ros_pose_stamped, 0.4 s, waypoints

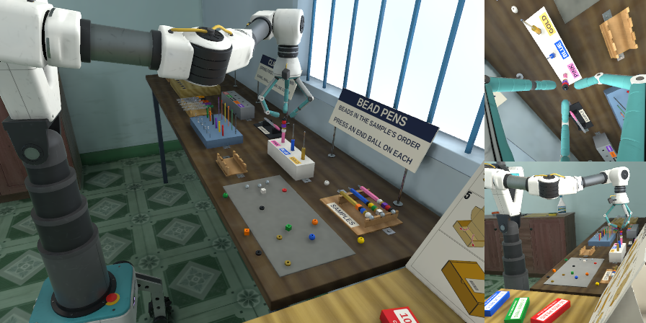R 685 86 118, 0 0 -100, -62 79 0, 38, tips 0 -25 168, 22 13 168, -22 13 167. Base. Camera 332 -883 506, 19 87 -46, 98 -22 0
pose: {position: {x: 0.6853, y: 0.0858, z: 0.1177}, orientation: {x: -0.327, y: 0.945, z: 0.000, w: 0.002}}
gripper: {position: 0.0377}
thumb: {thumb_x: 0.0000, thumb_y: -0.0253, thumb_z: 0.1676}
index: {index_x: 0.0219, index_y: 0.0126, index_z: 0.1678}
middle: {middle_x: -0.0217, middle_y: 0.0126, middle_z: 0.1674}
base: {forward: 0.0000, left: 0.0000, turn_left: 0.000}

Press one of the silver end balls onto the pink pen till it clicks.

pose: {position: {x: 0.6429, y: 0.0147, z: 0.1166}, orientation: {x: -0.232, y: 0.973, z: 0.002, w: 0.000}}
gripper: {position: 0.0433}
thumb: {thumb_x: 0.0000, thumb_y: -0.0278, thumb_z: 0.1677}
index: {index_x: 0.0245, index_y: 0.0142, index_z: 0.1677}
middle: {middle_x: -0.0243, middle_y: 0.0143, middle_z: 0.1673}
base: {forward: 0.0001, left: 0.0000, turn_left: 0.000}
